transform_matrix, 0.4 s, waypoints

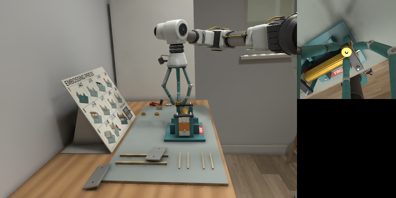R 426 -310 119, 1 0 -100, -95 -32 -1, 30, tips 0 -21 199, 18 10 199, -19 10 199. Base. Camera 556 721 379, -1 -97 -23, -100 2 -6
matrix: 0.325 -0.946 0.005 0.426 -0.946 -0.325 0.001 -0.310 0.000 -0.005 -1.000 0.119; gripper: 0.030; thumb: 0.000 -0.021 0.199; index: 0.018 0.010 0.199; middle: -0.019 0.010 0.199
base: 0.000 0.000 0.000

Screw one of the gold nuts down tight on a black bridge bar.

matrix: 0.989 -0.147 0.002 0.426 -0.147 -0.989 0.006 -0.310 0.002 -0.006 -1.000 0.120; gripper: 0.029; middle: -0.018 0.011 0.199
